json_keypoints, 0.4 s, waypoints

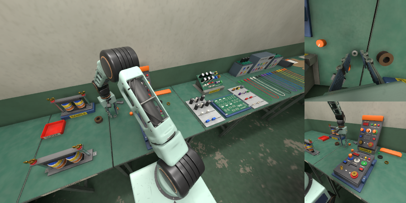R 558 204 45, -1 0 -100, -36 93 0, 39. Base. Camera -5 105 681, 64 -26 -72, -37 -93 0
{"arm": {"points": [559.1, 204.2, 165.0, 568.2, 176.9, 44.9, 546.9, 231.6, 45.2]}, "base": [0.0, 0.0, 0.000]}

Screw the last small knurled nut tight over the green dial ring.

{"arm": {"points": [559.7, 202.7, 144.7, 568.7, 175.3, 24.6, 547.5, 230.0, 24.9]}, "base": [-0.2, 0.1, 0.000]}
